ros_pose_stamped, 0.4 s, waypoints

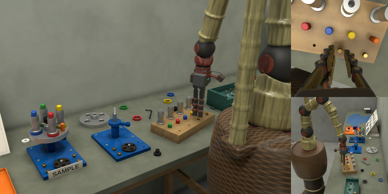R 411 -5 84, 0 1 -100, 58 -82 -1, 22. Base. Camera -548 717 618, 84 -40 -37, -43 -90 1
pose: {position: {x: 0.4109, y: -0.0054, z: 0.0839}, orientation: {x: -0.953, y: -0.303, z: 0.000, w: 0.003}}
gripper: {position: 0.0220}
base: {forward: 0.0000, left: 0.0000, turn_left: 0.000}

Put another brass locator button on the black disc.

pose: {position: {x: 0.4121, y: -0.0065, z: 0.0627}, orientation: {x: -0.953, y: -0.303, z: 0.001, w: 0.003}}
